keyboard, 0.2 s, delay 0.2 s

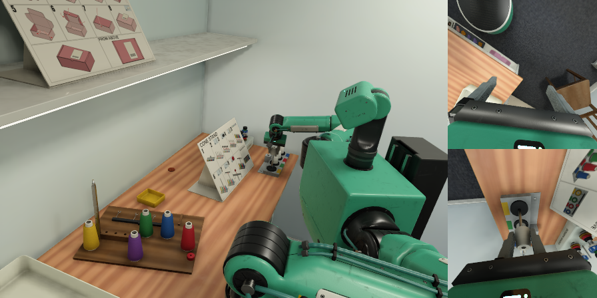R 330 746 1565, 11 91 40, -96 0 27, 33. L 65 496 296, 0 100 0, 6 0 -100, 110. Base. Camera 881, 4 43 90, 100 -8 0

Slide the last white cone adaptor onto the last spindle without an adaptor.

R> d1 f5 s1 x10
